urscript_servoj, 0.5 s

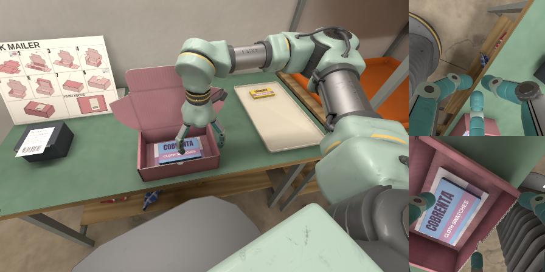R joints 97 45 -93 121 -119 108 57, 421 -192 116, 1 0 -100, -96 27 -1, 113, tips 0 -65 147, 56 33 147, -56 32 147. L joints 131 61 -117 138 -110 96 88, 370 272 190, 21 0 -98, 69 71 15, 14, tips 0 15 146, 13 -8 146, -13 -8 147. Torso joints 257. Base. Head -28 48. Camera 95 -36 531, 59 -32 -74, -47 -88 0
servoj([1.6995, 0.7906, -1.6276, 2.1118, -2.0856, 1.8800, 0.9878]) # right
rq_move(52) # right
set_thumb([0.000, -0.065, 0.147]) # right
set_index([0.056, 0.033, 0.147]) # right
set_middle([-0.056, 0.032, 0.147]) # right
servoj([2.2934, 1.0663, -2.0349, 2.4011, -1.9175, 1.6675, 1.5429]) # left
rq_move(229) # left
set_thumb([0.000, 0.015, 0.146]) # left
set_index([0.013, -0.008, 0.146]) # left
set_middle([-0.013, -0.008, 0.147]) # left
set_torso([0.257])
set_base([0.000, 0.000, 0.0000])
set_head([-0.4879, 0.8363])

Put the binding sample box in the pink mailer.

servoj([1.7904, 1.2687, -1.7112, 2.2180, -2.1114, 1.9351, 0.5675]) # right
rq_move(67) # right
set_thumb([0.000, -0.062, 0.147]) # right
set_index([0.051, 0.030, 0.147]) # right
set_middle([-0.050, 0.029, 0.147]) # right
servoj([2.2925, 1.0649, -2.0352, 2.3993, -1.9177, 1.6674, 1.5424]) # left
set_base([0.000, 0.000, 0.0002])
set_head([-0.4867, 0.8365])
